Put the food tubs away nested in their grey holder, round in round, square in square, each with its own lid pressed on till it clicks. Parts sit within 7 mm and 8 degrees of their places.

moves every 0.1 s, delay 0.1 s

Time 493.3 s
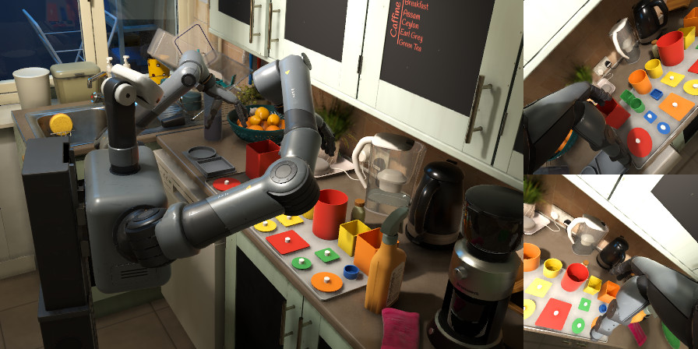C527 R534647577500600500596500529096t517487622i529606624m506607625r482607621e520625485 L479668668501600500404500471096t517513622i529394623m506393625r482393621e391681652

hold
Lm500502500
Lm500519499r501511501
Lm500544486r504542495
Li500501500m500555464r505562468
Lm500540458r503550450
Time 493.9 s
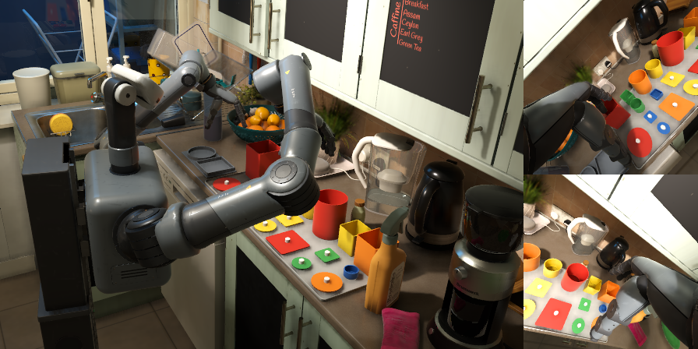C527 R534647577500600500596500529096t517487622i529606624m506607625r482607621e520625485 L479668668501600500404500471080t517513622i529395624m506439609r486438613e391681652

Lm500517470r501522458
Lr500504480
Lm500501494r500501493
Lm500500495r500500495
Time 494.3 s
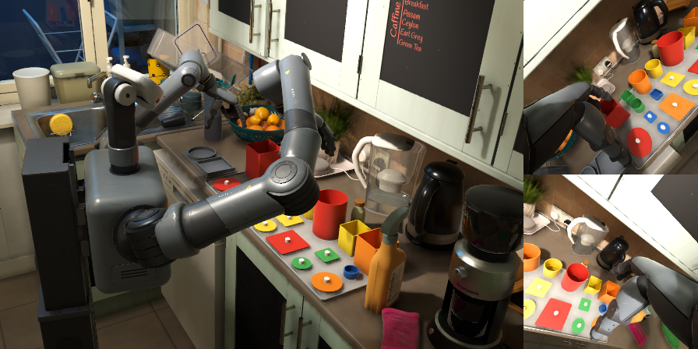C527 R534647577500600500596500529096t517487622i529606624m506607625r482607621e520625485 L479668668501600500404500471071t517513622i529395624m506456578r487461570e391681652

Rm500498500 Lm500500497r500499496
Rm500481499r501490501
Rm500456486r504458495
Ri500499500m500445464r505437468
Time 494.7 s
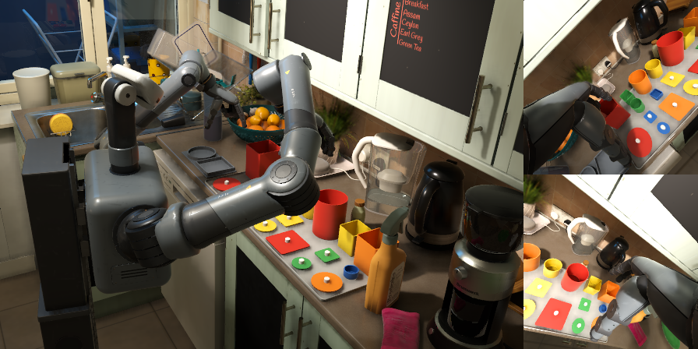C527 R534647577500600500596500529091t517487622i529606624m506583622r484589622e520625485 L479668668501600500404500471071t517513622i529395624m506456575r487460567e391681652

Rm500460458r503450449
Rm500483470r501479455
hold
Rm500499494r500500492
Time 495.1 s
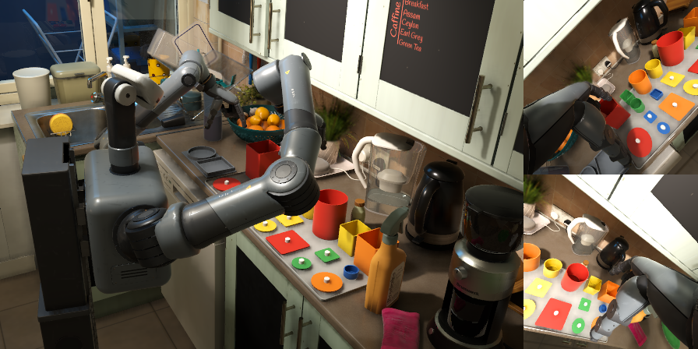C527 R534647577500600500596500529071t517487622i529605624m506544580r487540571e520625485 L479668668501600500404500471071t517513622i529395624m506456575r487460567e391681652

Ri500499501m500500495 Li500501501
R498502503t500506502i499489502m500500497 L500498502500498500500t500494502i499511502
R496504507t500511502i498484502 L499494505500496500500t500489502i498517502
R492507516t500512501i499487500 L497491510500492500500t500488501i499513500
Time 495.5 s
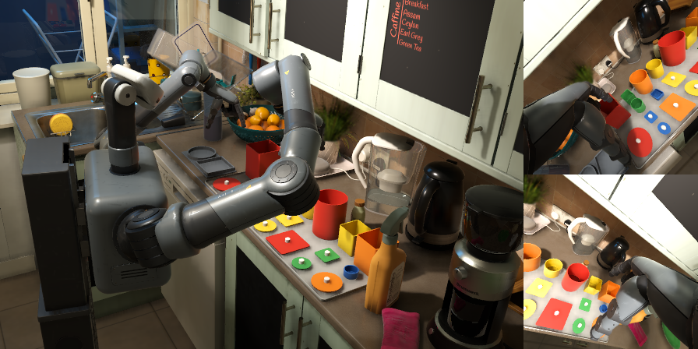C527 R534647578500600500596500529060t517493624i528594626m506544575r487540567e520626486 L479667669500600499405500468060t517507624i528406626m506456575r487460567e391680652

R487508525500499500500t500512500i499491499 L496489517500487500500t500488500i499509499
R484509530t500510500i499490500 L496488521500484500500t500490500i499510500
R483510533500499500500t500511500i499488500 L495488522501483500500t500489500i499512500
R483511533t500512500i499488500 L495487522501483500500t500488500i499512500
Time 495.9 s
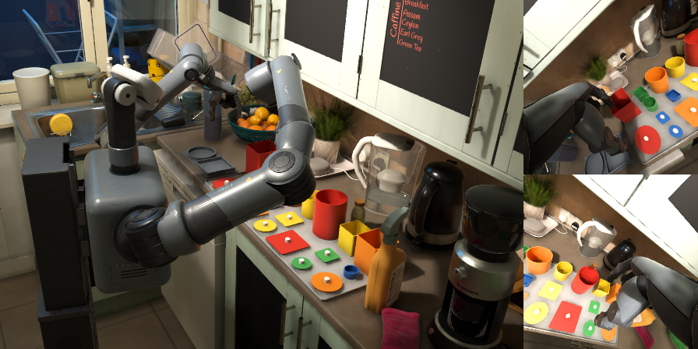C527 R528651591500600500595500530039t517507624i527580625m506544575r487540567e519625498 L477662677500600500415500447039t517493624i527420625m506456575r487460567e392676654

R483511532501499500500t500510500i499488500 L495486522500483500500t500490500i499512500
R482510532t500509500i500495500 L496487521500483500500t500491500i500505500
R483511533501499499500t500507500i500495500 L496488520501483500500t500493500i500505500
R483510533501498499500t500508500 L496489517501486500500t500492500
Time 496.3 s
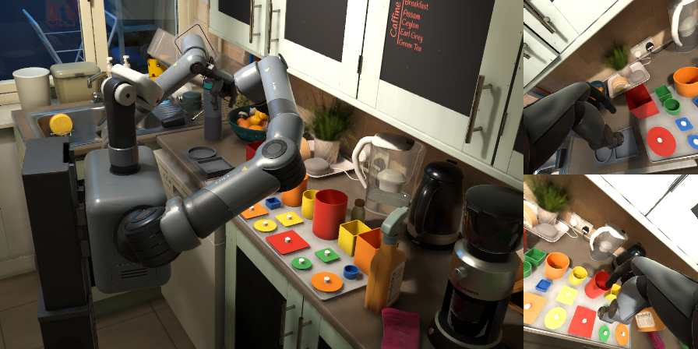C527 R520656606500600501595500531022t517519624i526570625m506544575r487540567e514625511 L475656687501600500431500427022t517481624i526430625m506456575r487460567e393669655

R483509531t500506499i499488498m500500499r500500499 L497491512500491500500t500494499i499511498m500500499r500500499
R486509525t500501500i500499500r500500501 L499494506500495500500t500499500i500501500m500500499r500501500
R491507516t500504499i500497499r500501500 L500497501t500496499i500503499r500501500
R496504508t500501500i501505501r500500501 Lt500499500i501496501m500500501r500500501
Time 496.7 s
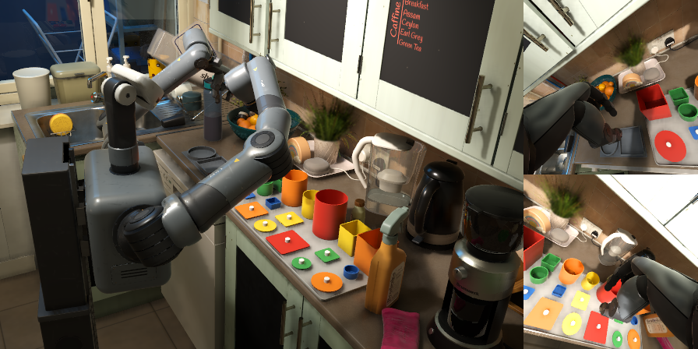C527 R515660617501600501595499532014t517524623i525565624m506544574r487540567e509626522 L474654691500600499439500421014t517476623i525435624m506456574r487460566e394666656

Rm500500501
hold
R500500499
hold
